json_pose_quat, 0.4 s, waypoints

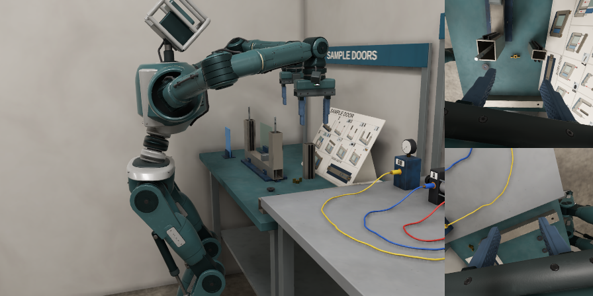R 459 -401 332, 0 0 -100, -100 0 0, 59. L 518 77 331, 0 0 -100, 100 0 0, 68. Base. Camera 101 -1625 546, 7 97 -22, 100 -8 -4
{"right": {"position": [0.459, -0.401, 0.332], "rotation": [0.001, 0.705, -0.709, -0.001], "gripper": 0.059}, "left": {"position": [0.518, 0.077, 0.331], "rotation": [0.000, 0.709, 0.705, 0.002], "gripper": 0.068}, "base": [0.000, 0.000, 0.000]}

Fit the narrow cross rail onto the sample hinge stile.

{"left": {"position": [0.580, 0.082, 0.189], "rotation": [0.000, 0.665, 0.747, 0.001]}}
